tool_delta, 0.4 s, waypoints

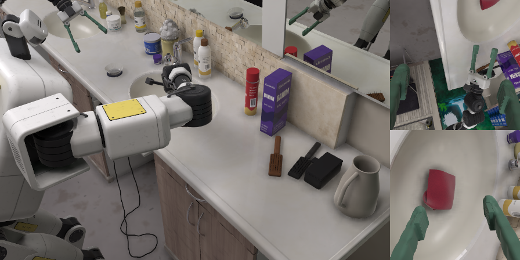R -133 985 1459, -9 70 71, 7 -70 71, 80. L -460 780 1573, 57 70 -42, 80 -37 46, 124. Camera 1953, -2 63 78, 100 4 0

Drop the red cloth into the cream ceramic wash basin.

R500502454501501500500 L500500500500500500500
